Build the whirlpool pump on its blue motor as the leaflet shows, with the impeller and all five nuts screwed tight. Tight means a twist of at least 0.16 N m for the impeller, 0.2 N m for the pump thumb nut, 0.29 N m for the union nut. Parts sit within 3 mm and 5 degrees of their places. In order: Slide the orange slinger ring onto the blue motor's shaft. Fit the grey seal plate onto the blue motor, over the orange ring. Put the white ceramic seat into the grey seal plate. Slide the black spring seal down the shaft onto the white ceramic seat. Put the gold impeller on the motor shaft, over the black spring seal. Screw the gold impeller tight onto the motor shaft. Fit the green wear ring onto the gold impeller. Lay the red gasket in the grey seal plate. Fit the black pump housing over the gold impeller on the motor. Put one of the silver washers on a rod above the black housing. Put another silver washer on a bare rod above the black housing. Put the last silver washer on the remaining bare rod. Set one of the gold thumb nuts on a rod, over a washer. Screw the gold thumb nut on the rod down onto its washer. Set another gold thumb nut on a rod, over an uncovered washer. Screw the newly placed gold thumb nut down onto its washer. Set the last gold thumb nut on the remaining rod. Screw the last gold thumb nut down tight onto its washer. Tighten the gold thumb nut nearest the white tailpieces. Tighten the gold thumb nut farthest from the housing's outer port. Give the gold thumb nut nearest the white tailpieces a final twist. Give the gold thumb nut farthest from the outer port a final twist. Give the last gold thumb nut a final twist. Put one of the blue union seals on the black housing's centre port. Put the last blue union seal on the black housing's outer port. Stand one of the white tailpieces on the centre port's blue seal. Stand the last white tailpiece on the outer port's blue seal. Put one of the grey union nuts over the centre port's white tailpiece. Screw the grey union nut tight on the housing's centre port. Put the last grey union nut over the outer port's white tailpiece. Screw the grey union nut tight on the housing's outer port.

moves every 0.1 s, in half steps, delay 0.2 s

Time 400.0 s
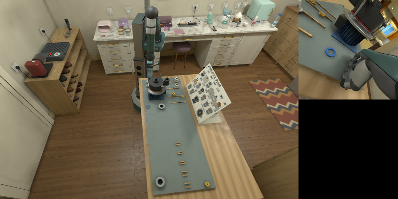C552 R504757516500600500484500401014t517527606i518566607m507543574e507618561

R500502500
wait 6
R500502500
hold
R500500500
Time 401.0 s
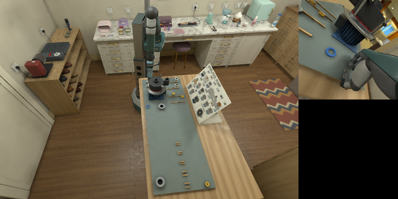C552 R503757516500600500484500401014t517527606i518566607m507543574e507618561

hold
hold
R500502500
hold
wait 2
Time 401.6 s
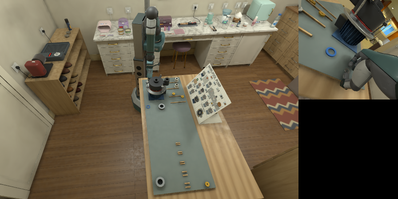C552 R503758516500600500484500401014t517527606i518566607m507543574e507618561

hold
hold
R500502500
hold
hold
Ri499501501
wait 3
R500502500
Rt500505500i500496501
hold
Ri500495500
Ri501495500
Rt501502500i501495500
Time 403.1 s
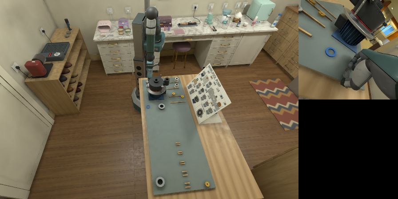C552 R503758516500600500484500401008t517530606i518564608m507543574e507618560

Rt500502500i500495500
Rt500498500i499500500
Rt500500499i500498499m500500499
Rm500500497
Rt500502499
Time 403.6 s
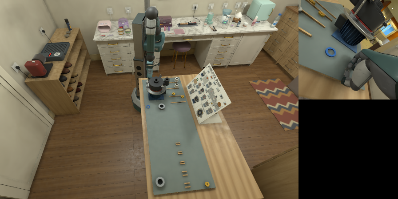C552 R503758516500600500484500401005t517531607i518560608m507543574e507618560

Rm500500497
Ri500498500m500500497
hold
Rm500500498
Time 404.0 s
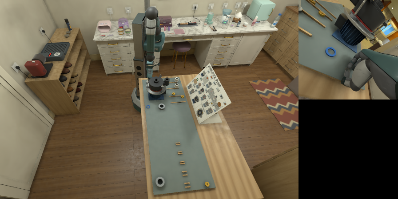C552 R503758516500600500484500401005t517532606i518560607m507543571e507618560

R500500500
R500492500
R500484500
R500480500t500502499i500497499
